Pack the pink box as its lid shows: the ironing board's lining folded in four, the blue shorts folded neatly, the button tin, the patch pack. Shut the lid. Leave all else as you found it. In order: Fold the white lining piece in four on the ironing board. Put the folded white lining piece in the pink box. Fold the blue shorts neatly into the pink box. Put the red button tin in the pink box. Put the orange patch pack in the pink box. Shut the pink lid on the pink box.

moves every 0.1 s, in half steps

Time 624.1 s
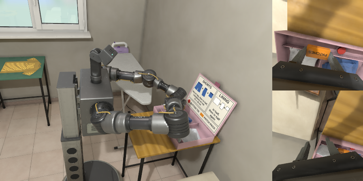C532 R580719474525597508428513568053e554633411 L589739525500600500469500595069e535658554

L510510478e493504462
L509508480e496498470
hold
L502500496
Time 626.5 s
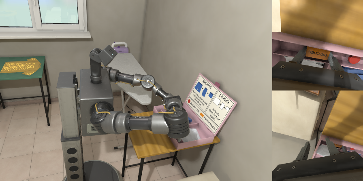C532 R580719474525596508428513568053e553633411 L590754522500600500469500595069e534664547

L497516501
L500506500
hold
hold
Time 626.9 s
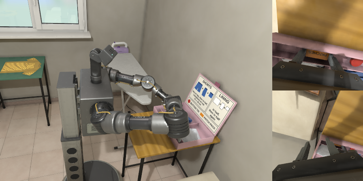C532 R580719474525597508428513568053e554633411 L590756522500600500469500595069e534665548

hold
hold
L500500500500500500514
hold
hold
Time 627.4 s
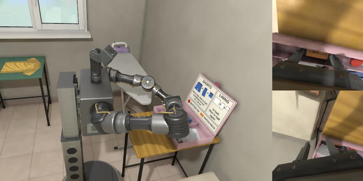C532 R580719474525597508428513568053e554633411 L590756522500600500469500595083e534665548

hold
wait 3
L500476500
L502450501
L502438501e503470503
